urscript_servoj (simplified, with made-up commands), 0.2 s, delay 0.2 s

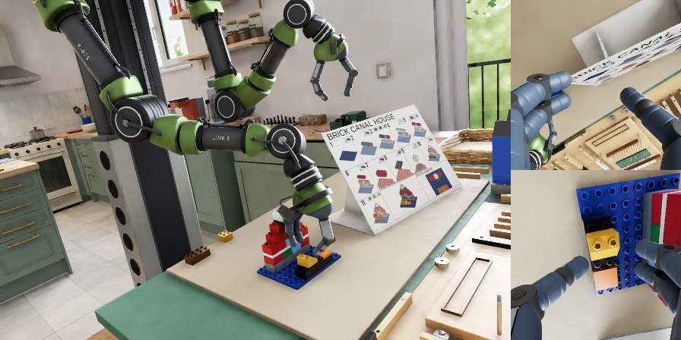R joints -27 18 63 -19 -57 -139, 542 -4 84, -18 2 -98, -98 11 18, 43, tips 0 -15 145, 12 44 146, -12 45 146. L joints 9 1 135 -23 -101 -155, 439 320 376, 0 0 -100, 69 72 0, 46, tips 0 32 146, 12 -30 146, -12 -31 147. Torso joints 813. Base. Camera 1008 -573 467, -70 67 -25, 71 68 -17
right: servoj([-0.4710, 0.3161, 1.0915, -0.3314, -0.9904, -2.4326])
right: rq_move(169)
right: set_thumb([0.000, -0.015, 0.145])
right: set_index([0.012, 0.044, 0.146])
right: set_middle([-0.012, 0.045, 0.146])
left: servoj([0.1532, 0.0206, 2.3508, -0.4081, -1.7658, -2.6979])
left: rq_move(163)
left: set_thumb([0.000, 0.032, 0.146])
left: set_index([0.012, -0.030, 0.146])
left: set_middle([-0.012, -0.031, 0.147])
set_torso([0.813])
set_base([0.000, 0.000, 0.0000])

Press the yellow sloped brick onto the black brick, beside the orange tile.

right: servoj([-0.4713, 0.3163, 1.0906, -0.3321, -0.9899, -2.4318])
right: rq_move(215)
right: set_thumb([0.000, -0.006, 0.144])
right: set_index([0.012, 0.029, 0.149])
right: set_middle([-0.012, 0.029, 0.149])
